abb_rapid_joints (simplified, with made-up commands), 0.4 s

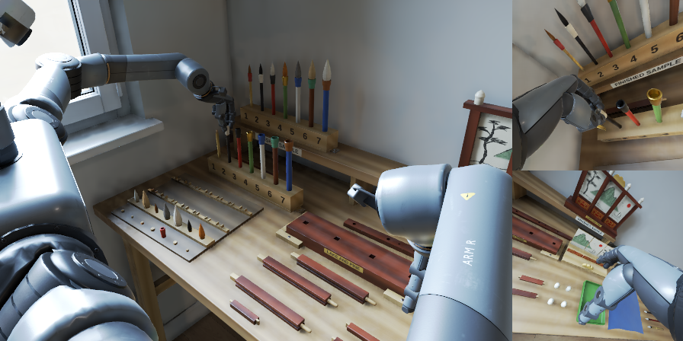R joints 40 93 -31 112 -103 63 -144, 538 -279 262, 0 0 -100, 100 0 0, 96, tips 17 -13 122, 29 106 123, 6 107 125, -18 107 121. L joints 52 91 -64 67 -94 44 -150, 616 577 186, 5 -2 -100, -83 -56 -3, 6, tips 16 -35 123, 25 -59 125, 6 -57 125, -14 -43 56. Torso joints 650. Base. Camera 113 -542 711, 41 77 -49, 87 -49 -5
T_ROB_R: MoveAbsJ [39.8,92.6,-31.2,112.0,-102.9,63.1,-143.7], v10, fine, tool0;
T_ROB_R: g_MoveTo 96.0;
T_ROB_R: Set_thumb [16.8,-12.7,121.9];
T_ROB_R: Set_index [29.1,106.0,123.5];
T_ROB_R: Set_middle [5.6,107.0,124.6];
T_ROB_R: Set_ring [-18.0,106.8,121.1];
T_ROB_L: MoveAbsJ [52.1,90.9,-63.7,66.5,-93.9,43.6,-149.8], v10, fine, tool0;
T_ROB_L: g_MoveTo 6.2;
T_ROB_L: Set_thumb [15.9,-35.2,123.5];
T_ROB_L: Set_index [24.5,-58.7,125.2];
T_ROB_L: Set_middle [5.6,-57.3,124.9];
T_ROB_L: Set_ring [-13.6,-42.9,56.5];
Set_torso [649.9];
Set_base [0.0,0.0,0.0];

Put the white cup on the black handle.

T_ROB_L: MoveAbsJ [52.1,90.7,-63.8,66.4,-94.1,43.6,-149.7], v10, fine, tool0;
T_ROB_L: g_MoveTo 4.4;
T_ROB_L: Set_thumb [15.9,-34.8,123.5];
T_ROB_L: Set_index [24.5,-58.4,125.0];
T_ROB_L: Set_middle [5.6,-57.1,124.8];
T_ROB_L: Set_ring [-13.5,-42.7,56.4];
